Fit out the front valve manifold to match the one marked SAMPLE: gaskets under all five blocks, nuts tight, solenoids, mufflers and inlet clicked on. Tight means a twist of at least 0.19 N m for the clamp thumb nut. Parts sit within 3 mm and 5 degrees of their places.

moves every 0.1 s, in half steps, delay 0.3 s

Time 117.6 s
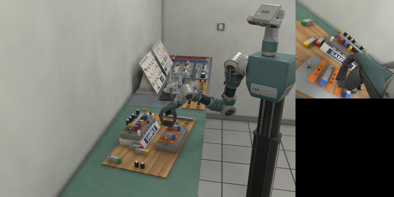C522 R528704666500600501406500535048t515514624i524577626m506577625r490543556l478542551e618692687

R506538503e512484519
R502524498e506496505
hold
hold
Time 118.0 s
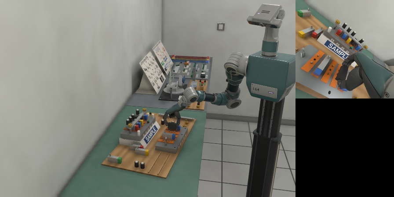C522 R533712671500600500406501535048t515514624i524577626m506577625r490543556l478542551e628684700

R500498498
hold
hold
R498500498
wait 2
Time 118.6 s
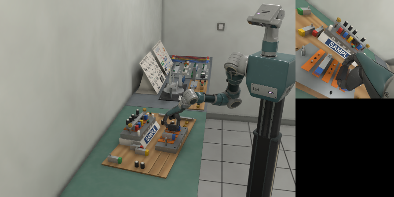C522 R533714671501600500406501535048t515514624i524577626m506577625r490543556l478542551e629684701

hold
hold
R500500498
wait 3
R500502502506500501500
R500506504508498501500
R500508502506498501500
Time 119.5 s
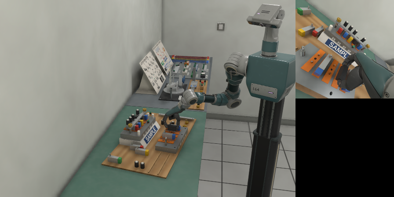C522 R533714671501600500406501535048t515514624i524577626m506577625r490543556l478542551e628684701

R500508500
R500508498
R502508498
R502508498
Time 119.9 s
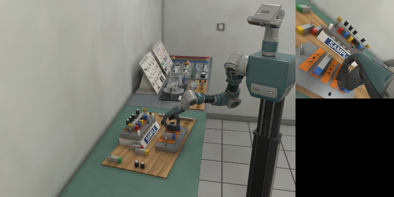C522 R532715672500600504406499534048t515514624i524577626m506577625r490543556l478542551e628684701

R502508498
R500508498
R500506498
R502504498
